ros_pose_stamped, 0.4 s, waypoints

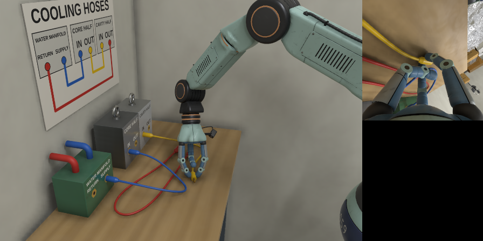R 454 -215 16, -8 42 -90, -20 88 43, 18, tips 0 23 116, 14 6 151, -13 5 150. Base. Camera 401 604 565, 10 -90 -41, -99 -11 0
pose: {position: {x: 0.4536, y: -0.2153, z: 0.0161}, orientation: {x: 0.105, y: -0.970, z: -0.219, w: 0.020}}
gripper: {position: 0.0184}
thumb: {thumb_x: 0.0000, thumb_y: 0.0230, thumb_z: 0.1160}
index: {index_x: 0.0138, index_y: 0.0063, index_z: 0.1506}
middle: {middle_x: -0.0125, middle_y: 0.0047, middle_z: 0.1496}
base: {forward: 0.0000, left: 0.0000, turn_left: 0.000}

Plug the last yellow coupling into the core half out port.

pose: {position: {x: 0.4534, y: -0.2165, z: 0.0442}, orientation: {x: 0.105, y: -0.970, z: -0.218, w: 0.019}}
gripper: {position: 0.0037}
thumb: {thumb_x: 0.0000, thumb_y: 0.0230, thumb_z: 0.1155}
index: {index_x: -0.0002, index_y: -0.0002, index_z: 0.1445}
middle: {middle_x: 0.0015, middle_y: 0.0028, middle_z: 0.1436}
base: {forward: 0.0006, left: -0.0005, turn_left: 0.000}
